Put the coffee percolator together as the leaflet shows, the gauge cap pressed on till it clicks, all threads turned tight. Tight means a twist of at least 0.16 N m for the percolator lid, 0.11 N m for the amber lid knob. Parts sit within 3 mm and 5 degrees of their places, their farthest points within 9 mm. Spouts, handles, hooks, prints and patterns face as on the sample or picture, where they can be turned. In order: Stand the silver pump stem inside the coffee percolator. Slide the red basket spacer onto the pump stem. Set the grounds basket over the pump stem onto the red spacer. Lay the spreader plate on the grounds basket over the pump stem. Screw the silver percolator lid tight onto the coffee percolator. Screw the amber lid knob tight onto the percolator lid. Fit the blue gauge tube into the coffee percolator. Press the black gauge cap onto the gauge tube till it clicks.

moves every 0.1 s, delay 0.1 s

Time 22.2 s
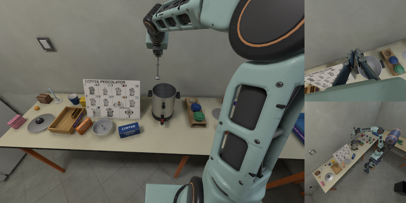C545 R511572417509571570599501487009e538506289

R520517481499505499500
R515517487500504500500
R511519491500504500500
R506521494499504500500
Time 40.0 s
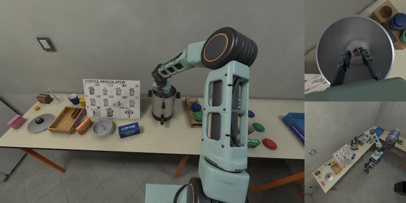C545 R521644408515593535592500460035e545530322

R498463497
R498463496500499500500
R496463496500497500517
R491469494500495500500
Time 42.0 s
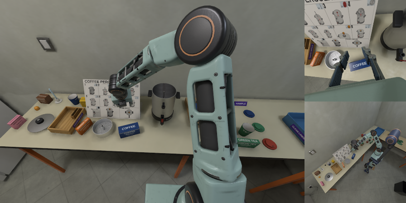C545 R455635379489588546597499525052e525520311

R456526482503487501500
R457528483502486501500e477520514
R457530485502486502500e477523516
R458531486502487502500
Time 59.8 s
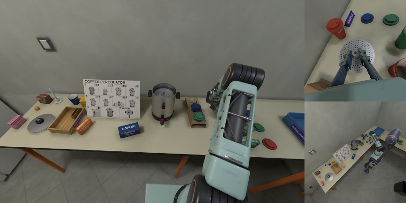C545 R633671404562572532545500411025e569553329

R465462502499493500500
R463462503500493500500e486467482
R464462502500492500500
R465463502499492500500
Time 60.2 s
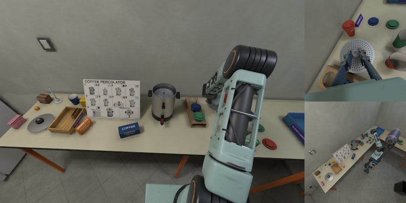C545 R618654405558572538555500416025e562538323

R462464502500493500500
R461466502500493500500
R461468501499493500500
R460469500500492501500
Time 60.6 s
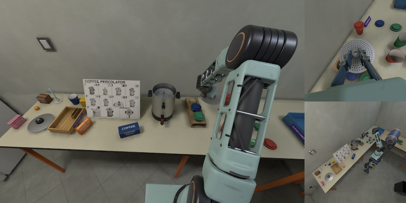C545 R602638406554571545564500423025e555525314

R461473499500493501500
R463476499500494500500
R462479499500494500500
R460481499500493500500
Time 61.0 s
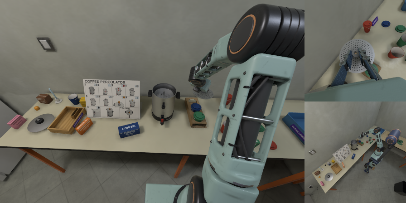C545 R584625406548572550572500431025e548517306

R459482498500493500500
R458484497499494500500
R454485497499493500500
R452486496500493500500
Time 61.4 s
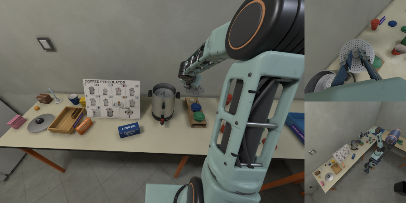C545 R566617405543572555579500438025e542512299

R451488495500493500500
R451490495500492500500
R456494496500493500500e494497495
R459498496500494501500
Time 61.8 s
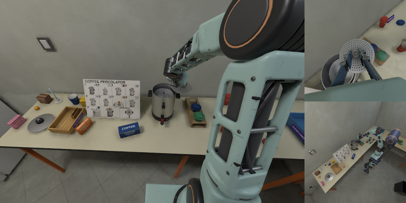C545 R545612403537572559585499448025e537509294

R464502497500495501500
R465505497500494500500
R465510496500494500500
R466513496500495500500
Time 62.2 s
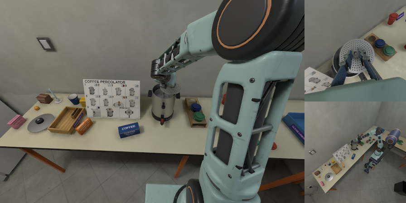C545 R527612401531572562589500455025e534509295

R476513498500497500500
R489511499
R498506500500499501500
R500503499
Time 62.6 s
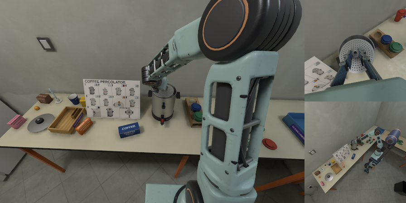C545 R517618400529572564591499459025e531511298

hold
R500501500
hold
hold
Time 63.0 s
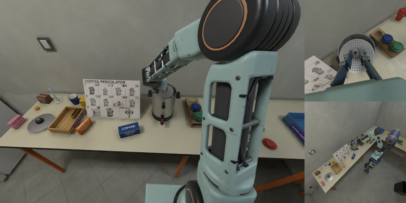C545 R517619400528572564592500460025e531511299

hold
R503502507
R506505514
R508507516
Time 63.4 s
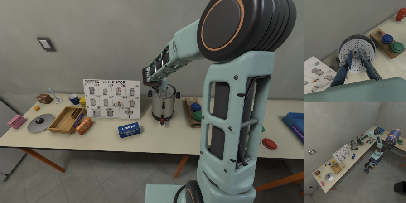C545 R518619402528572564592500460025e531512300

R507506513
R504507507
R501509503
R499511501
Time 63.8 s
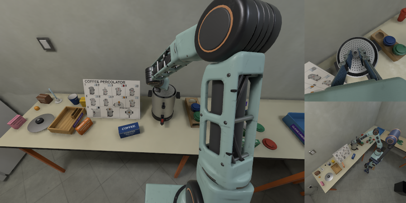C545 R520623407528572564592500460025e532514304

R500510500
R500506499
hold
hold
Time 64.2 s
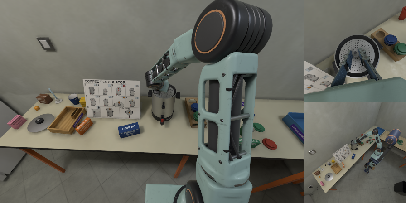C545 R520626407528572564592500460025e532516307

hold
R500506500
R500512500
R500513500
R500510500
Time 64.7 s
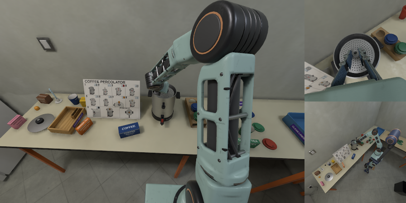C545 R520629407528572564592500460025e531517308

R500506499
hold
hold
hold
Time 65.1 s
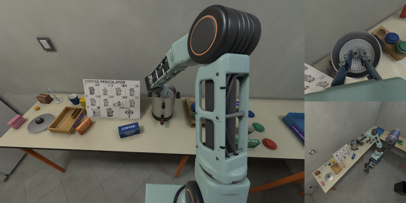C545 R520632407528572564592500460025e531518310

R500501500500500500515
hold
R501500501
R501499501
hold
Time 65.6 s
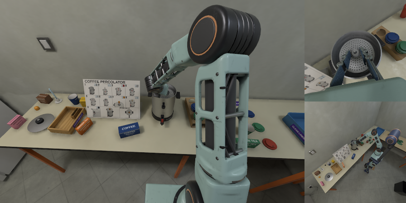C545 R520632407528572564592500460040e531518310

hold
R498488495
R495477491
R493476489499500500500
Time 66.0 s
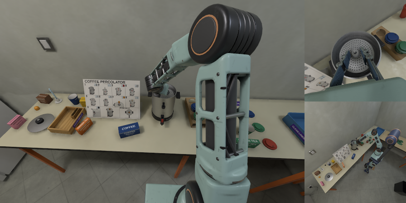C545 R520630406528572564592500460040e531517308

R493482490498501500540
R491485491497501501540
R487486489496500502540
R484491488495500502533
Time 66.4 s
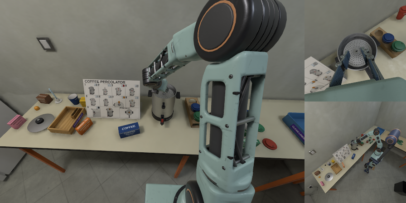C545 R516621402527573562592500460049e531512301

R481494488495501502500
R478497487495501502500
R477499485494500502500
R478503483494500503500
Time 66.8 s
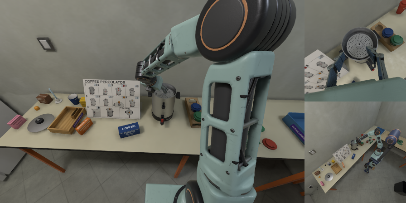C545 R508618396525579557591500459082e530511298

R479506485494501503500
R482509487495501502500e500504508
R483512488495500502500
R486516489495500502500
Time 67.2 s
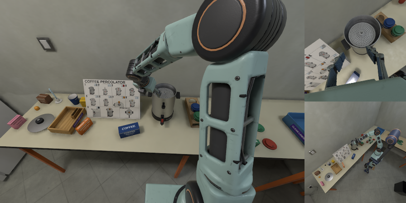C545 R499620390523584549591500458082e529512300

R484519490495500503500
R483523490494500503500
R483526490493500503500
R484528491493500503500
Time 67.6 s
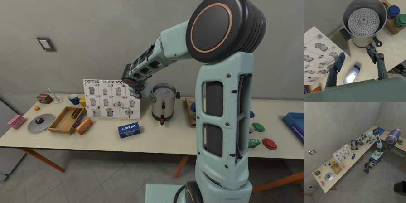C545 R492628385520589542591500458081e528515305

R486527492493500503500
R492517496
R497505499499500501500
hold
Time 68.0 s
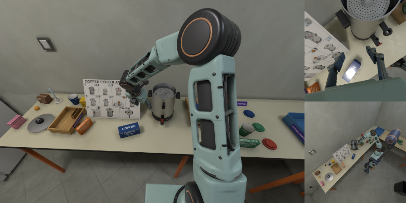C545 R486639382516593534591499458082e526521312

hold
hold
B500501500
B500503500
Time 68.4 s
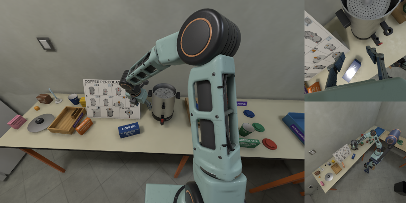C545 R486639382516593534591500458082e526520312

B500506500
B499508500
B499510500
B499513500
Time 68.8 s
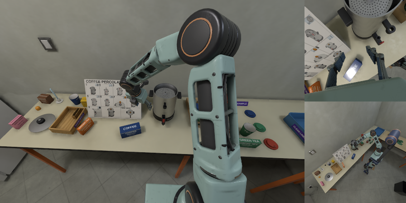C545 R486639382516593534591500458082e527520312

B499515500
B498517500
B498519501
B498521501
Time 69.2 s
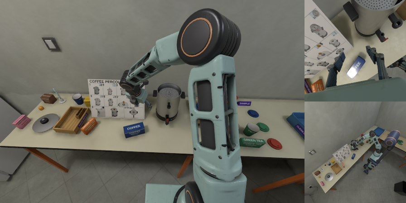C545 R486639382516593534591500458082e527520312

B499523500
B498525500
B498527500
B498529500
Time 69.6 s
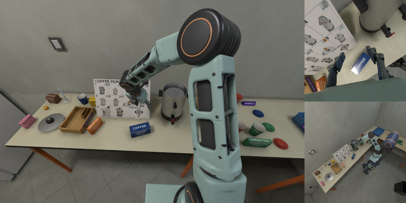C545 R486639382516593534591500458082e528521312

B498530500
B497531501
B497533501
B497534500
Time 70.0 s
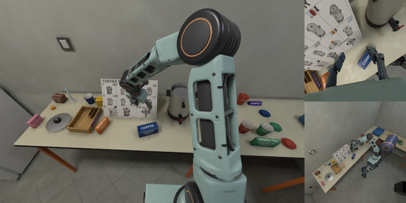C545 R486639382516593534591500458082e528520312

B497535500
B497536501
B497537501
B497539500
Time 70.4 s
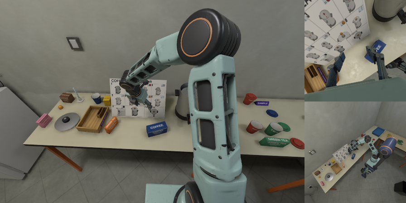C545 R486639382516593534591500458082e528520312

B497539500
B497539500
B497539501
B497539501
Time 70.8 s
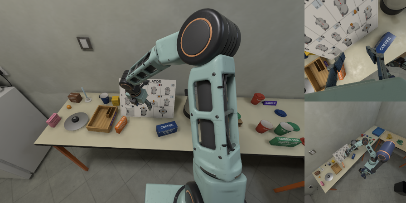C545 R486639382516593534591500458082e528520312

B497539500
B497539500
B497539501
B497539501
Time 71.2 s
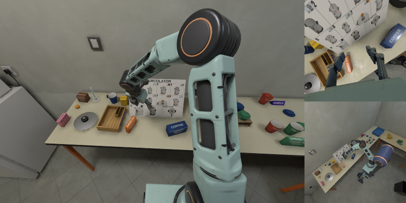C545 R486639382516593534591500458082e528520312

B497538500
B497538500
B497538500
B497537501
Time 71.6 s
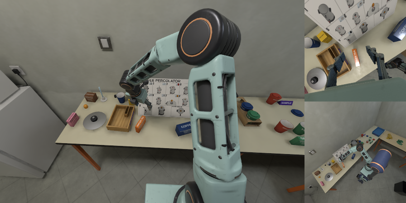C545 R486639382516593534591500458081e529520312

B497536501
B497534500
B497533500
B498532500
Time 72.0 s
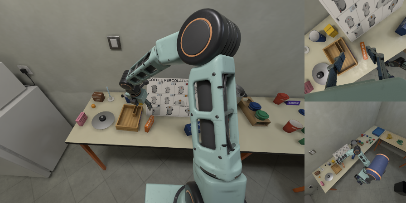C545 R486639382516593534591500458082e528521312

B498530501
B498528500
B498527500
B498524500
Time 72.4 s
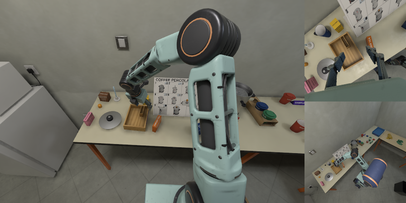C545 R486639382516593534591500458082e528520312

B498523501
B498521501
B498519500
B499517500
